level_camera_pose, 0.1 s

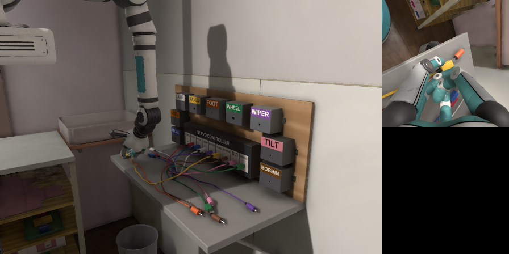R -264 376 1068, -45 75 49, 64 -11 76, 14, tips 0 -16 150, -20 6 98, 11 13 147, -6 9 145, 10 3 129. Base. Camera 415, 0 24 97, 100 2 0
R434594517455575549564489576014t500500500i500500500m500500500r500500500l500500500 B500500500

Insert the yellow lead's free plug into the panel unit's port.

R438587519460574555574491566000t500505497m500499500r503493496
